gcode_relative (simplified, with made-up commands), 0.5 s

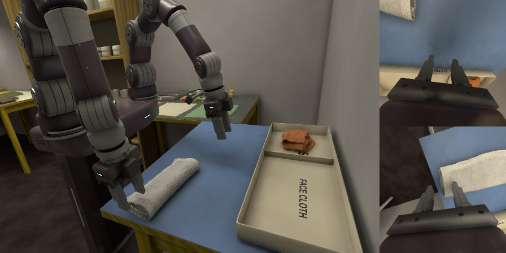R 320 -250 861, 1 14 -99, 10 98 14, 45. L 455 72 910, 16 10 -98, 4 99 10, 43. Base. Camera 657 -560 1188, -43 83 -35, 90 43 -9

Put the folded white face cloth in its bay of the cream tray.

T2 G91 G1 X-81.3 Y-57.7 Z-24.9 A-9.2 B6.7 C-2.7 S45.6
